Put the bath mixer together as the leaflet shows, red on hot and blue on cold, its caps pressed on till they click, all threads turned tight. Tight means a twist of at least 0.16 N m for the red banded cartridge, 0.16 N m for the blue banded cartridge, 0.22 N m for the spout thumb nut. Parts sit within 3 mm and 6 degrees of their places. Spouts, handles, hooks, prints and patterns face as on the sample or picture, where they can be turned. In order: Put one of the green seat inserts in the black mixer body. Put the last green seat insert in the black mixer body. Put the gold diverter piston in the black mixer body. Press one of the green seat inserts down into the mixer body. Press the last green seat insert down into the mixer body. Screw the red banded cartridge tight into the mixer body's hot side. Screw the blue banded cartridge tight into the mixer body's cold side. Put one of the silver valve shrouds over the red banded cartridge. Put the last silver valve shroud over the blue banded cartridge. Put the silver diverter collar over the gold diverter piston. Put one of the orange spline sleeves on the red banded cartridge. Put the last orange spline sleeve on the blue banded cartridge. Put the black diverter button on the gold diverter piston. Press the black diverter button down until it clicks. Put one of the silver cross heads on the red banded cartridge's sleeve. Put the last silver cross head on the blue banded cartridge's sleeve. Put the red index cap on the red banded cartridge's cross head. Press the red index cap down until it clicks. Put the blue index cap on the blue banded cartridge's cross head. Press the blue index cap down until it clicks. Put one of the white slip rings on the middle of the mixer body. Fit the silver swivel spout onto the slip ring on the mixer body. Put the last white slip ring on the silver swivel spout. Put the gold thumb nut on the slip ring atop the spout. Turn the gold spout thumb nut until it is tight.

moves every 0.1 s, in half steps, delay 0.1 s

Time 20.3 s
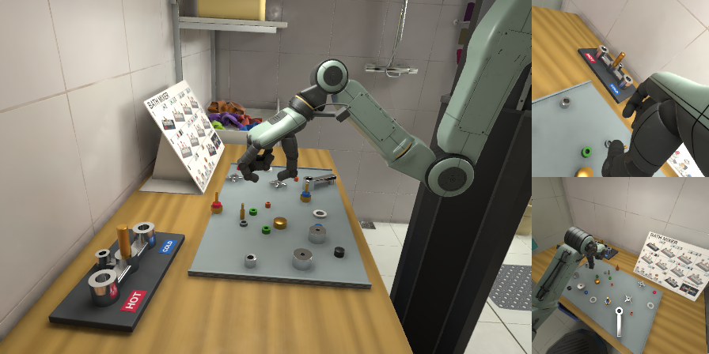C525 R505580418496600498406495467026t522525628i522587630m508553589r486549580e606572424

R502538500e500540500
R502534500e496540501
R500522500e492536502
hold
hold
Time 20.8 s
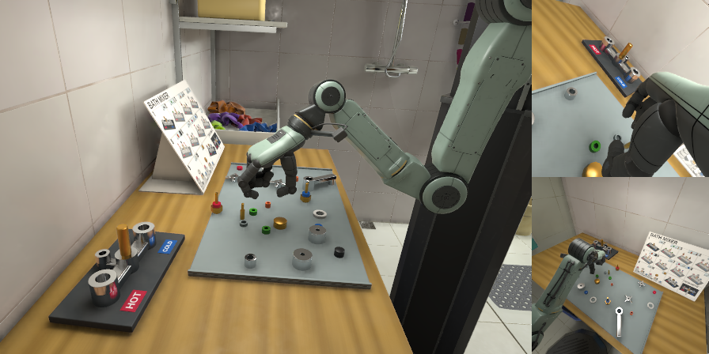C525 R506590418496600498406495467026t522525628i522587630m508553589r486549580e605582424

R500500500
hold
hold
E497500
E482500
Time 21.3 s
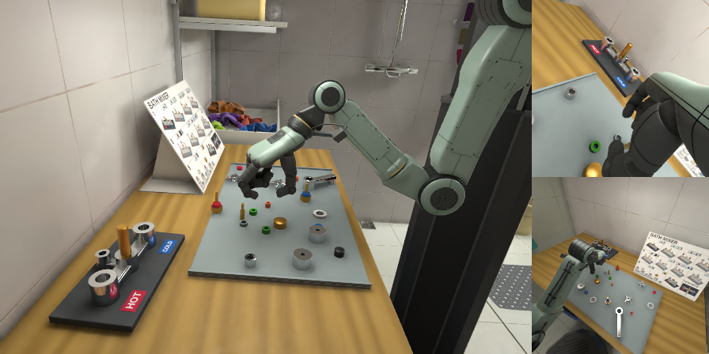C525 R505590418496600498406495467026t522525628i522587630m508553589r486549580e605583424

E456500
E425500
E395500
E370500
E353500
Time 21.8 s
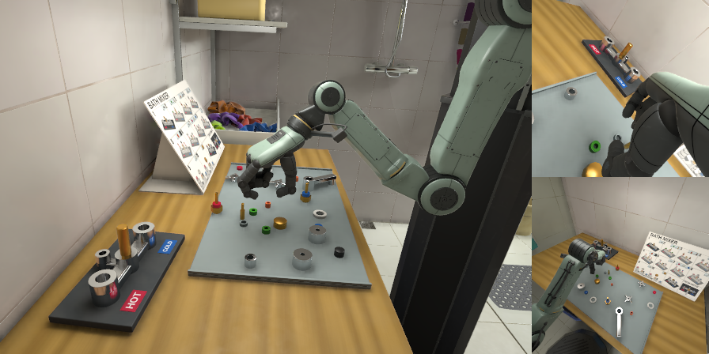C525 R505590418496600498406495467026t522525628i522587630m508553589r486549580e605583424

E345500
E346500
E357500
E376500
E403500
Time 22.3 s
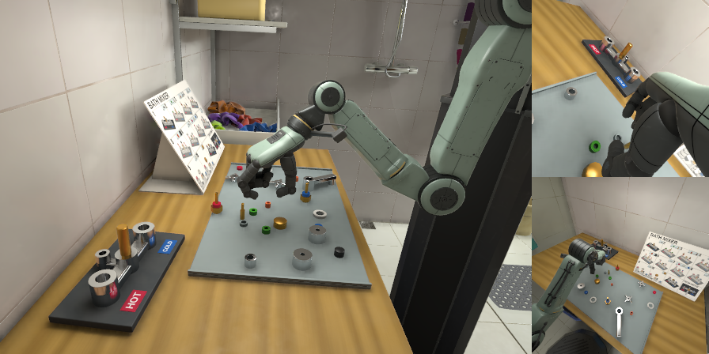C525 R505590418496600498406495467026t522525628i522587630m508553589r486549580e605583424

E436500
hold
hold
hold
hold
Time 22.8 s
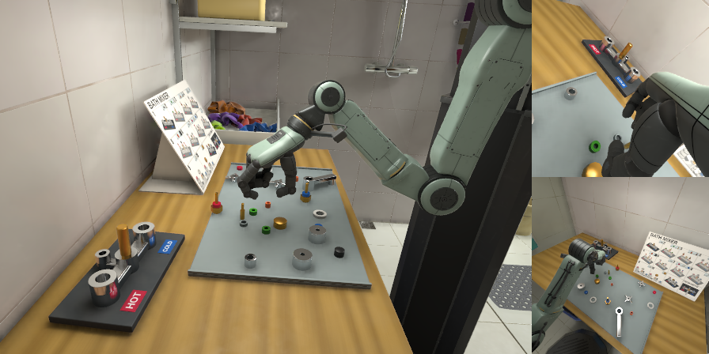C525 R505590418496600498406495467026t522525628i522587630m508553589r486549580e605583424

hold
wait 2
R492506519500506500500
R484510542500512500500
R478514560500518500500
R472520571500522500500
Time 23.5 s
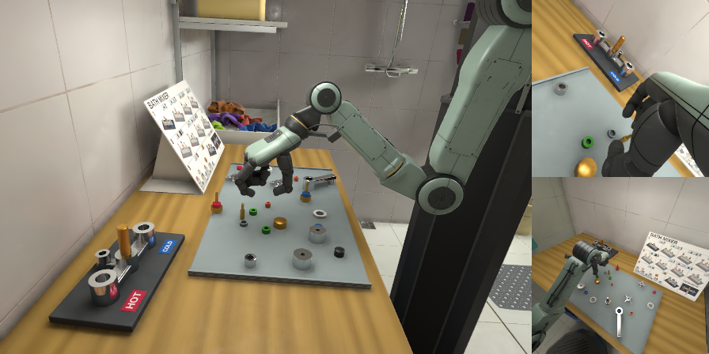C525 R503592424496600498404495473026t522525628i522587630m508553589r486549580e604583425

R474524569500524500500
R479526558502522500500
R485530538502520500500
R494528517502516500500
R499518506502510502500
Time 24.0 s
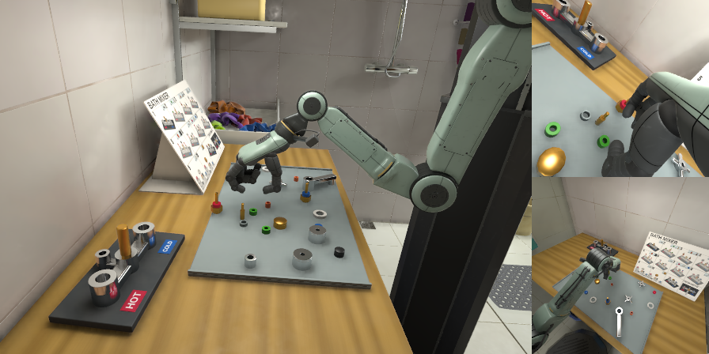C525 R497599439496600499400496493026t522525628i522587630m508553589r486549580e603582427

R500506500
hold
hold
R498520498t500501500i500498500
R498538496t500505500i501495500
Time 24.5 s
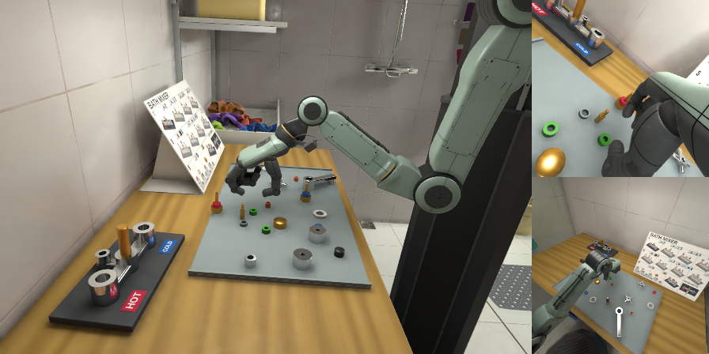C525 R497601439495600500400495495026t522525628i522587630m508553589r486549580e604583426

R500546498
R500544500t500504500i501495500
R500532500t500502500i500495500
R500518500t500502500i500495500
Rt500502500i500495500
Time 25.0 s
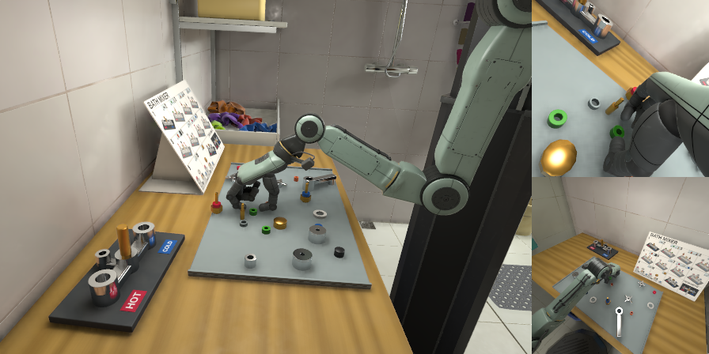C525 R497611439496600500400496495017t522530629i523581630m508553589r486549580e608583425

Rt500503500i501495500
Rt500504500i501495500
Rt500504500i501495500
Rt500504500i500495500
Rt500503500i500495500
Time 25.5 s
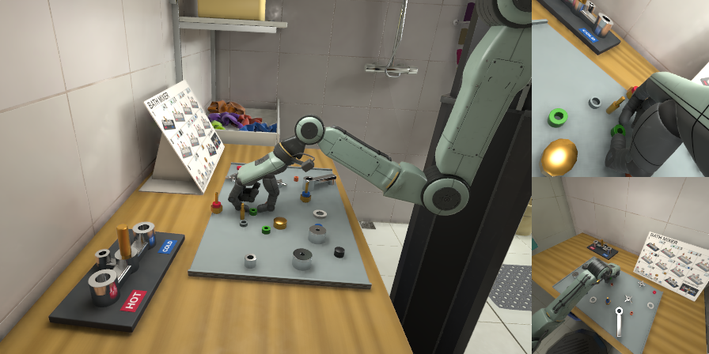C525 R497612439495600500400495495009t522535629i524573631m508553589r486549580e608583425

Rt500503500i500495500
Rt500500499i500499499
R500498500t501503498i501497498m500500498r500500498
R500486500m500500497r500500497
R500468498t500505498i501495498m500500496r500500496
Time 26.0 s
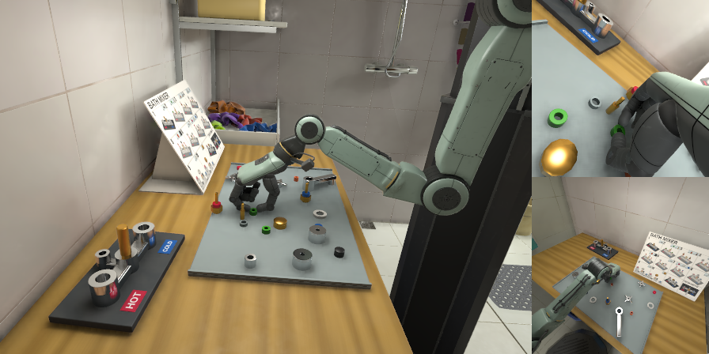C525 R497611439495600500400495495006t523537629i524570631m508553588r486549579e608583425

R497446494500498500500t500505498m500500496r500500496
R491430489500496498500t500506498i501493498m500500496
R475430468500494498500t500507498i501493497m500500496r500501497
R459438446500492500500t500508497i501492496m500500497
R447458431500492500500
